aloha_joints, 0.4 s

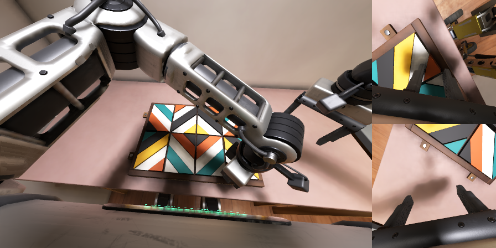R joints 122 78 -117 130 -83 89 -84, 320 -300 130, 0 0 -100, 72 70 0, 90. L joints 98 -16 -105 105 -87 71 -17, 214 -125 39, 0 0 -100, -70 72 0, 37. Torso joints 353. Base. Head 4 55. Camera 112 5 415, 57 4 -82, 7 -100 0
[1.710, -0.277, -1.840, 1.830, -1.514, 1.244, -0.289, 0.34, 2.127, 1.363, -2.043, 2.274, -1.442, 1.556, -1.458, 0.82, 0.353, 0.000, 0.000, 0.000, 0.070, 0.959]

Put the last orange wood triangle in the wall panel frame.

[1.824, -0.152, -1.673, 1.933, -1.382, 1.356, -0.317, 0.70, 2.127, 1.362, -2.043, 2.273, -1.442, 1.556, -1.457, 0.82, 0.353, 0.000, 0.000, 0.000, 0.069, 0.958]
